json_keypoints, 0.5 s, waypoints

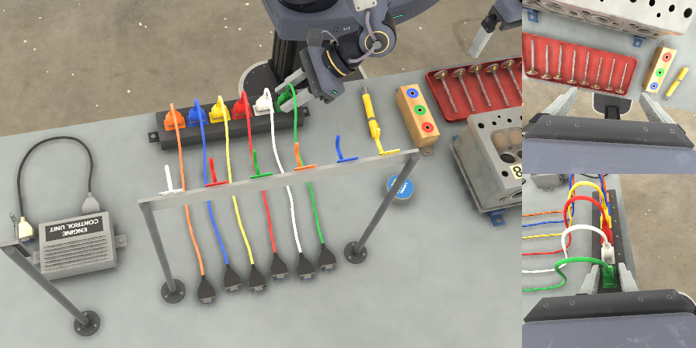R 379 -330 64, -9 -70 -71, -99 13 0, 33. L 459 85 172, 0 0 -100, 0 -100 0, 110. Camera 951 -646 953, -42 21 -88, 35 94 5
{"right": {"points": [390.1, -245.6, 148.8, 405.6, -333.3, 64.1, 352.6, -326.6, 64.3]}, "left": {"points": [459.2, 85.3, 292.2, 459.0, 20.4, 172.2, 458.9, 150.4, 172.3]}}

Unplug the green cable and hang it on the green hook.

{"right": {"points": [389.7, -245.7, 149.0, 389.0, -331.4, 64.3, 368.7, -328.8, 64.3]}, "left": {"points": [459.2, 85.4, 292.2, 459.0, 20.5, 172.1, 459.0, 150.5, 172.2]}}
